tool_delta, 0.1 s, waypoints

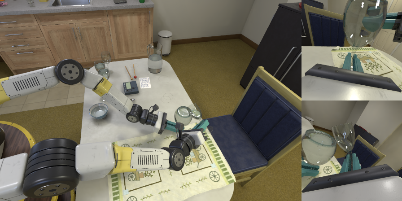R 251 582 439, 67 18 72, 60 -70 -38, 8. L 171 699 485, 94 26 -20, -21 0 -98, 9. Camera 752, 1 71 71, 100 -1 0

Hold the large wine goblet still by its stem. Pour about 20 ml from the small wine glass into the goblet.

R500500499500500500497 L500501499500501499498
